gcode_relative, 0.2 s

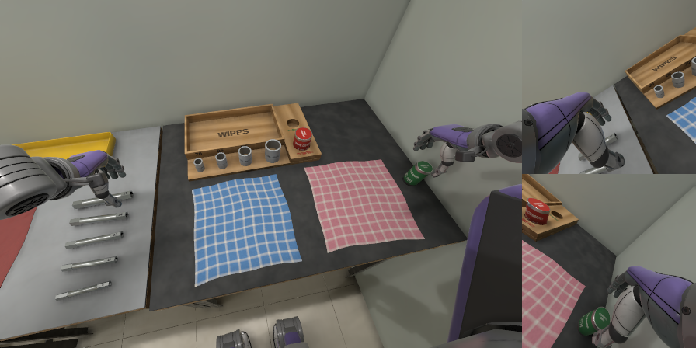R 386 -519 105, -1 -12 -99, 99 -12 1, 73, tips 15 3 124, 21 90 126, 3 91 125, -13 90 121. L 432 253 142, 1 0 -100, -100 -9 -1, 62, tips 15 -8 124, 21 -85 125, 4 -86 125, -12 -86 122. Base. Head -11 56. Camera 131 -14 556, 55 -11 -83, -20 -98 0

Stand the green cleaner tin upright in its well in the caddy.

T1 G91 G1 X-3.0 Y-4.6 Z-3.8 A-0.1 B0.2 C-0.2 S72.8
T2 G91 G1 X0.0 Y0.0 Z0.0 A0.0 B0.0 C0.0 S61.9
